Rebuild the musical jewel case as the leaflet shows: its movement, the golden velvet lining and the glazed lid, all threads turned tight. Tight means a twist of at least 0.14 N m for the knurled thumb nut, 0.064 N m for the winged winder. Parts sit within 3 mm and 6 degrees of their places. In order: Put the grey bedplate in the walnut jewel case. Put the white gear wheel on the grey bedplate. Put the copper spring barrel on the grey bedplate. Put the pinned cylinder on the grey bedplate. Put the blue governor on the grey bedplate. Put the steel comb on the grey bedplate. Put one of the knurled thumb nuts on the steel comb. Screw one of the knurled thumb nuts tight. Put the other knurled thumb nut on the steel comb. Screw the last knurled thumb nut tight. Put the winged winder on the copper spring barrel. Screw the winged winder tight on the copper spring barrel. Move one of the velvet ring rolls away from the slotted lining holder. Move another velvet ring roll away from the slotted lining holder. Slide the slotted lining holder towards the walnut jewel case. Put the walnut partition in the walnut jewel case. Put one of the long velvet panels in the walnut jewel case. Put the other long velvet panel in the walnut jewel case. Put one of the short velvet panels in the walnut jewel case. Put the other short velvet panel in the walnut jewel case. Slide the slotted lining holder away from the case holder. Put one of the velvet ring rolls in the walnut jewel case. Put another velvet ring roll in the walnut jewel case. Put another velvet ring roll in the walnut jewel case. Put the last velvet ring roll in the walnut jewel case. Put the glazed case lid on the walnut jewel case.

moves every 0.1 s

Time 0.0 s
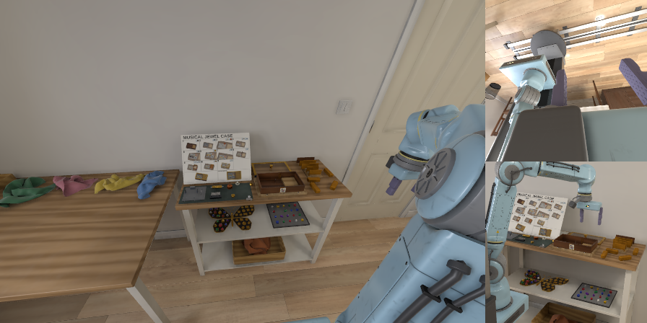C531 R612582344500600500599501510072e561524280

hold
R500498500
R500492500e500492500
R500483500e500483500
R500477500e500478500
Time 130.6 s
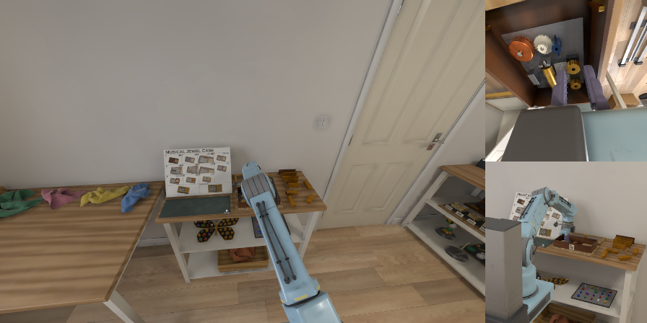C531 R513673432500600500514500401025e515590356

R494500498500441500500
R495500496501441500500
R496500495501442500500
R497499494500441499500
R499501495500442499500
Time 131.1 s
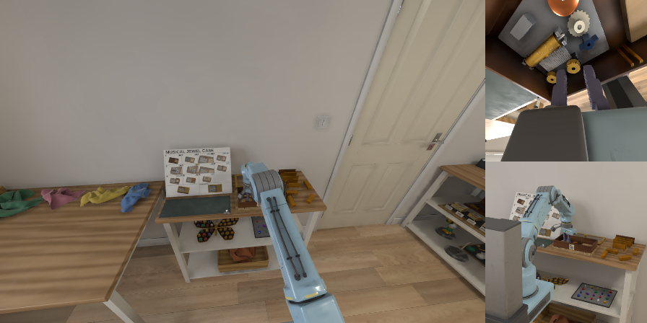C531 R511673430500600500598500479025e521586357

R500500494500442500500
R501500494500442500500
R502500494501441500500
R503500495501442500500
R505499496500442500500
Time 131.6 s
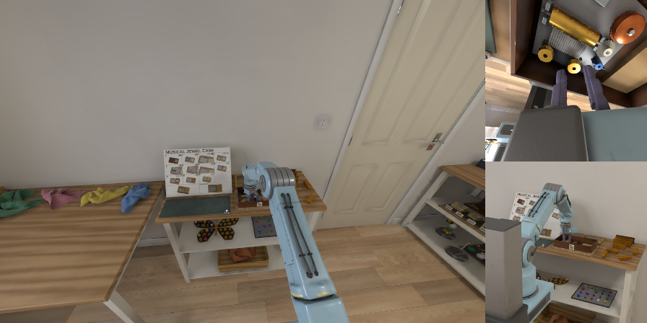C531 R512673427499600500564500577025e529582357

R505500497500444499500
R505501498501444500500
R506500499501444500500
R506500501500445500500
R505500502500446500500
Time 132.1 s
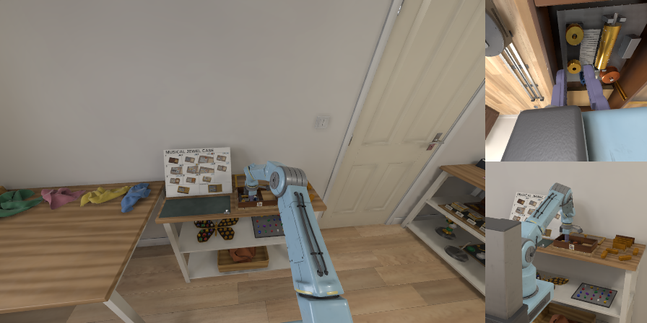C531 R514673426500600500475500597025e539582358

R505500502500447500500
R505500503500447500500
R504501504500448500500
R503501504500453500500e513509503
R501500504501459500500e512509504
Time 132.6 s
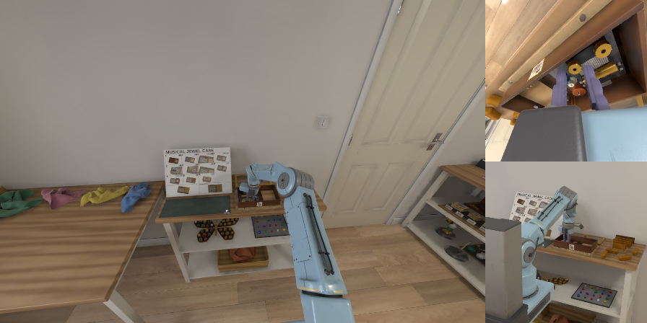C531 R517673428499600500404500528025e546586360

R501504503501474500500
R500511502500489500500
R499511501
R498506500500500500475
R498501500
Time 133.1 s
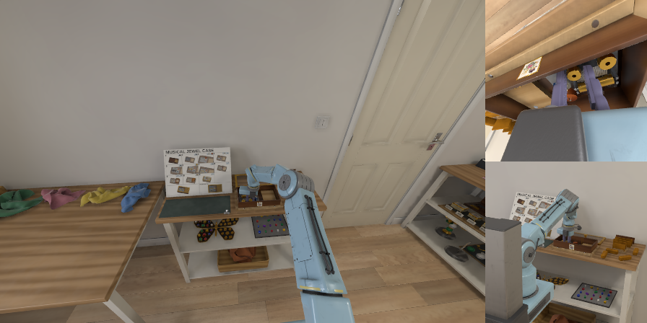C531 R516676429499600500401499512024e547590361

hold
hold
hold
hold
hold
hold
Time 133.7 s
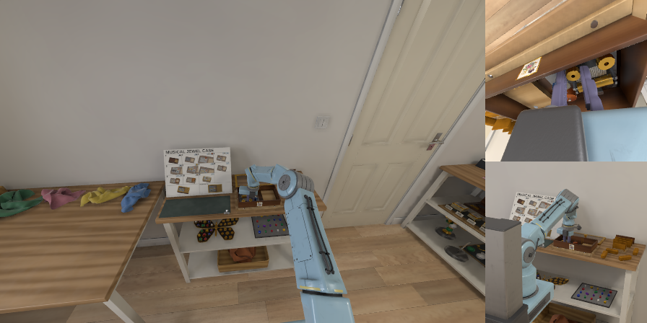C531 R516676429499600500401499512020e547590362

R500501499500514500500
R499501498500529500500
R499501497500540500500
R498501497500547500500
R497501497499550500500
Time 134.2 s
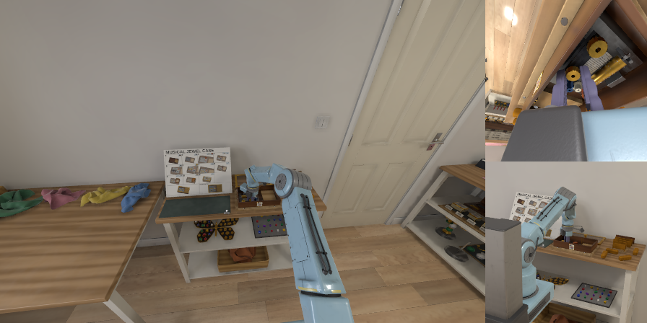C531 R515676427500600500428500569020e544587361

R497501498499553500500
R496501498500554500500
R496501499500553500500
R496501500500554500500
R496501501500554500500
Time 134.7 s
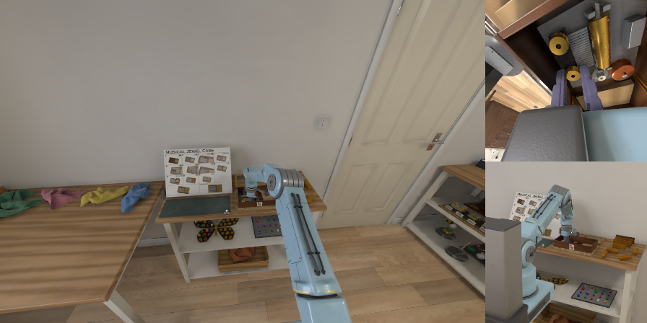C531 R513676427500600500519500598020e537585359

R496501501499556500500
R497501502499556500500
R497501503499556500500
R498501503499557500500
R499501504499558500500
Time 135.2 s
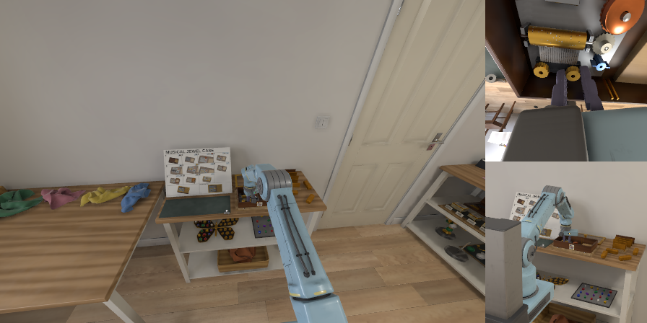C531 R511676428500600500595500531020e528585358

R500501504499558501500
R500501504500558501500
R501501504500559500500
R502501503499560501500
R503501502499559501500
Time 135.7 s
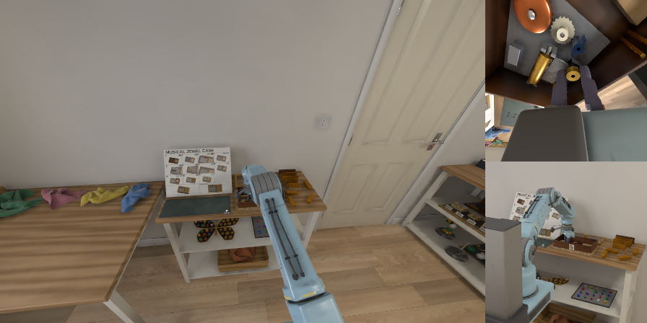C531 R512676431500600500571500429020e520588357

R504501502499558501500
R504501501499558500500
R504501500499559500500
R504502499499558501500
R504502498500559501500
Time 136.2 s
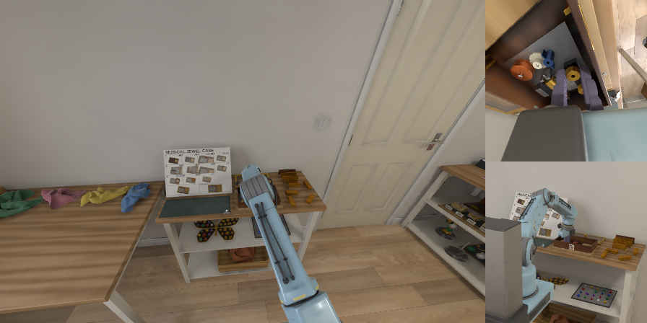C531 R514676431499600500470500405020e514591357

R503502497499559500500
R503502496499559500500
R502502496500558500500
R501502495500558501500
R500502495500559501500
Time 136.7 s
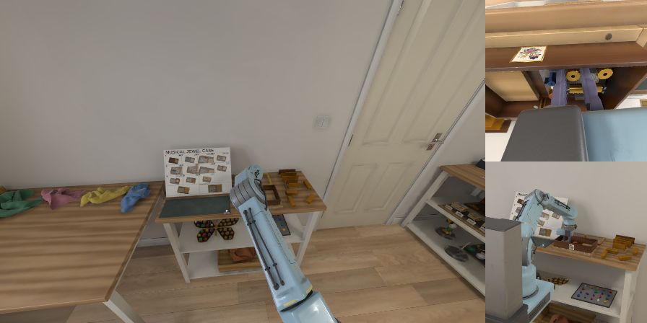C531 R516676430500600500404500473020e506594355

R499502495499556501500
R499502496499548500500
R498502497499538500500
R499502498500521500500
hold
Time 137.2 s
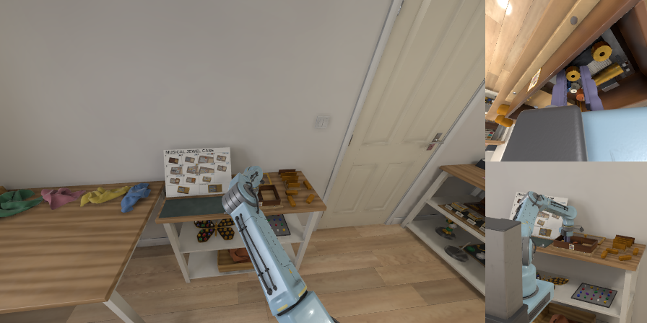C531 R516676428500600500413500549020e500597352

hold
R500500500500500500500
hold
hold
hold
R500500500500499500510
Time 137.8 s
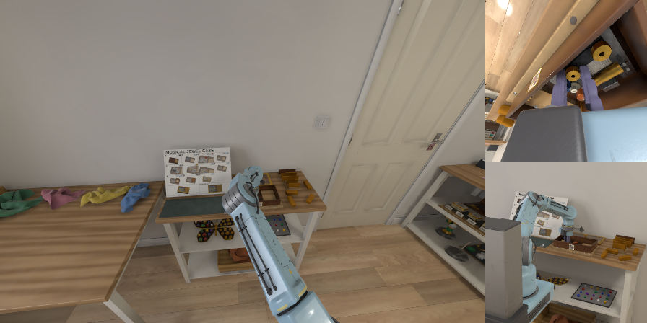C531 R516676428500600500413500549020e500597352

R500500500500499500505
R500500500500500500500
hold
R500499500500499500500
R501494500500493500500
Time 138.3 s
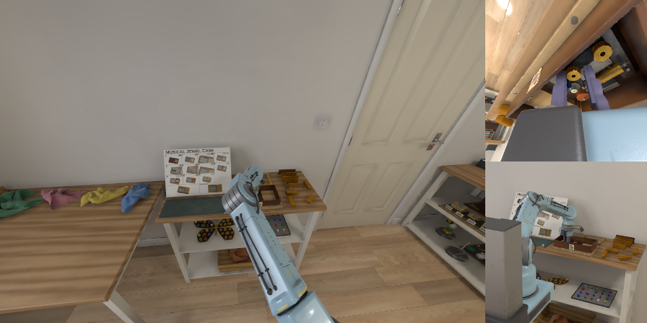C531 R516676428500600500412500547025e500597352

R502489501500486500500
R502491501500484500500
R501497501500483500500
R500499503500469500500
R500500505500452500500
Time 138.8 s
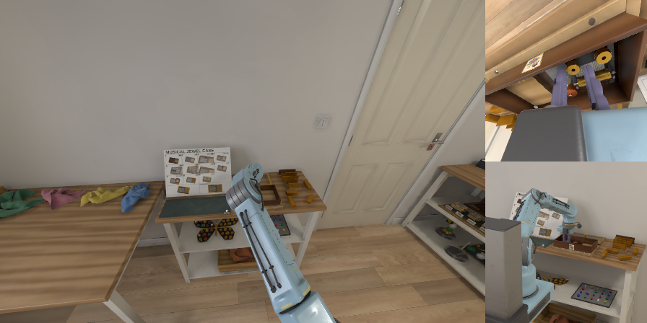C531 R516673429500600500400500503025e503593353

R500500506500444500500
R498500506501442500500
R497499505501441500500
R496500505500441500500
R495500504500441499500
